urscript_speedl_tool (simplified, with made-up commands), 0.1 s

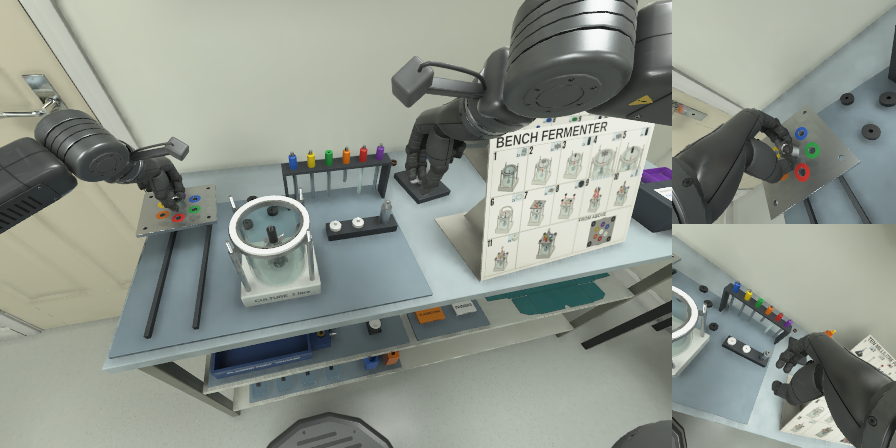R 136 248 319, 0 100 0, -13 0 99, 19, tips 15 30 125, 23 63 125, 6 64 126, -10 40 66, -21 39 60. L -334 395 416, 0 100 0, 22 0 -98, 18, tips 17 -31 123, 24 -65 125, 6 -63 124, -10 -41 57, -21 -41 52. Base. Head -13 41. Camera 1303, 2 74 67, 100 -3 0

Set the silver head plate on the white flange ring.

right: speedl(in_tool([0.000, 0.000, 0.000, 0.00, 0.00, 0.00]), a=5)
right: rq_move(204)
right: set_thumb([0.000, 0.000, 0.000])
right: set_index([0.000, 0.000, 0.000])
right: set_middle([0.000, 0.000, 0.000])
right: set_ring([0.000, 0.000, 0.000])
right: set_little([0.000, 0.000, 0.000])
left: speedl(in_tool([0.016, 0.016, -0.227, 0.00, 0.00, 0.00]), a=5)
left: rq_move(247)
left: set_thumb([0.000, 0.000, 0.000])
left: set_index([0.000, 0.000, 0.000])
left: set_middle([0.000, 0.000, 0.000])
left: set_ring([0.000, 0.000, 0.000])
left: set_little([0.000, 0.000, 0.000])
set_base([0.000, 0.000, 0.00])
set_head([0.00, 0.00])
